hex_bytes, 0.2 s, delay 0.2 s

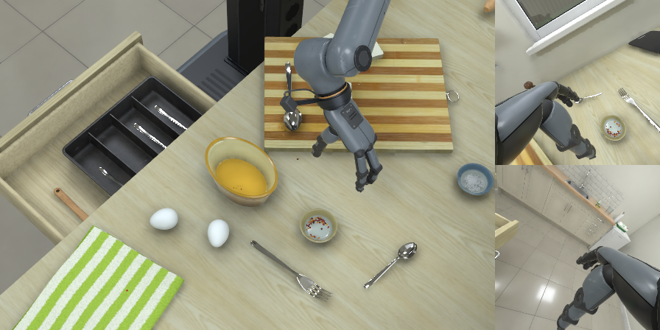R -599 1250 1295, 0 100 0, -81 0 -58, 96, tips 17 -13 122, 29 106 123, 6 107 125, -18 107 121. L 173 1280 741, -12 98 -14, -79 -1 62, 88, tips 17 6 123, 28 -99 125, 6 -99 125, -13 -40 67. Camera 1576, 0 86 50, 100 0 0

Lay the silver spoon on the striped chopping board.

8038018008008007FF0008008008008008008008008008008008008007F98047ED8008007FF14B800800800800800800800800800800800800
